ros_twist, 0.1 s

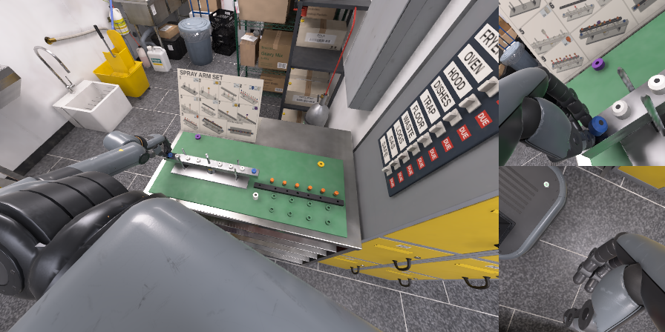R 13 -338 701, -78 0 -63, 63 1 -78, 32, tips 17 23 124, 26 71 125, 6 71 124, -15 71 121. L 338 599 972, 6 -3 -100, -95 -29 -5, 3, tips 16 -37 123, 24 -57 125, 6 -56 125, -13 -41 67. Base. Head 31 57. Camera 108 34 1619, 47 27 -84, 51 -86 0

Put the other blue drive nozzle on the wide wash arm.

right_twist: {linear: {x: 0.000, y: 0.000, z: 0.000}, angular: {x: 0.00, y: 0.00, z: 0.00}}
right_gripper: {position: 0.031}
right_thumb: {thumb_x: 0.000, thumb_y: 0.000, thumb_z: 0.000}
right_index: {index_x: 0.000, index_y: 0.000, index_z: 0.000}
right_middle: {middle_x: 0.000, middle_y: 0.000, middle_z: 0.000}
right_ring: {ring_x: 0.000, ring_y: 0.000, ring_z: 0.000}
left_twist: {linear: {x: 0.005, y: -0.001, z: -0.006}, angular: {x: -0.05, y: 0.00, z: -0.01}}
left_gripper: {position: 0.003}
left_thumb: {thumb_x: 0.000, thumb_y: 0.000, thumb_z: 0.000}
left_index: {index_x: 0.000, index_y: 0.000, index_z: 0.000}
left_middle: {middle_x: 0.000, middle_y: 0.000, middle_z: 0.000}
left_ring: {ring_x: 0.000, ring_y: 0.000, ring_z: 0.000}
cmd_vel: {linear: {x: 0.000, y: 0.000}, angular: {z: 0.00}}
head: {pan: 0.00, tilt: 0.00}
